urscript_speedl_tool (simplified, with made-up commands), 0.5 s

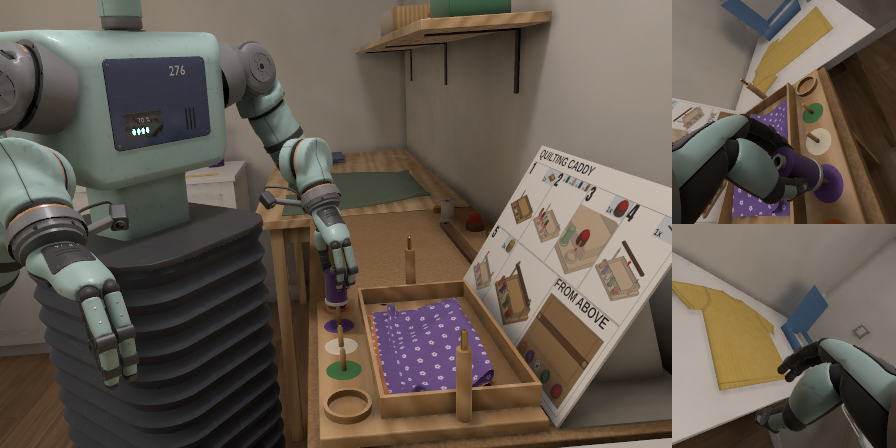R -206 229 393, 16 97 -20, 62 -26 -74, 45, tips 13 10 105, 18 68 105, 3 68 105. L -22 322 773, 0 100 0, -50 0 87, 28, tips 13 -18 104, 18 -59 105, 4 -59 106. Base. Camera 424, -2 29 96, 100 7 0

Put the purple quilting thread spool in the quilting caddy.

right: speedl(in_tool([0.001, 0.000, 0.000, 0.00, 0.00, 0.00]), a=5)
right: rq_move(112)
right: set_thumb([0.000, 0.000, 0.000])
right: set_index([0.000, 0.000, 0.000])
right: set_middle([0.000, 0.000, 0.000])
left: speedl(in_tool([-0.001, 0.001, 0.009, 0.00, 0.00, 0.00]), a=5)
left: rq_move(214)
left: set_thumb([0.002, 0.000, -0.001])
left: set_index([0.000, 0.002, 0.000])
left: set_middle([0.000, 0.000, 0.000])
set_base([0.000, 0.000, 0.000])
